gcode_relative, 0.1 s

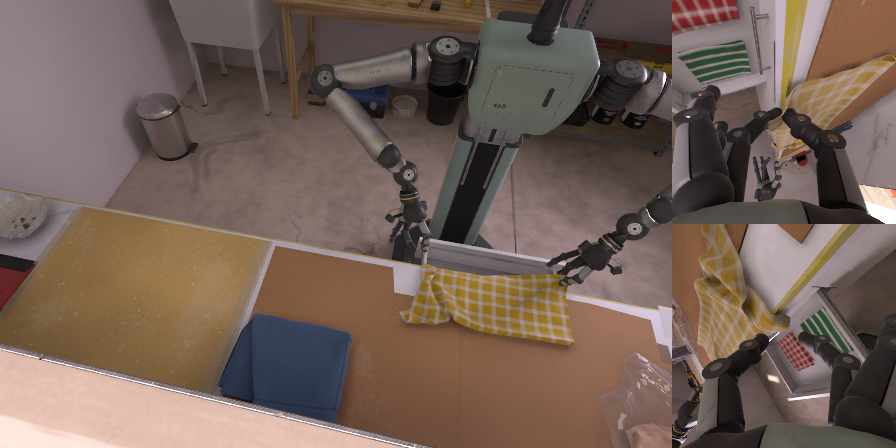R 438 -203 887, 53 35 -77, -47 -64 -61, 34, tips 0 -27 145, 23 103 129, 0 24 146, -23 102 129. L 458 238 883, 41 -49 -77, 89 2 46, 0, tips 0 7 145, 23 -77 145, 0 -9 148, -23 -77 146. Base. Camera 1230 -285 1979, -59 -14 -79, -23 97 1

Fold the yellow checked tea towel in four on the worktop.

T1 G91 G1 X-0.3 Y0.9 Z0.2 A-1.7 B0.1 C0.4 S34.0
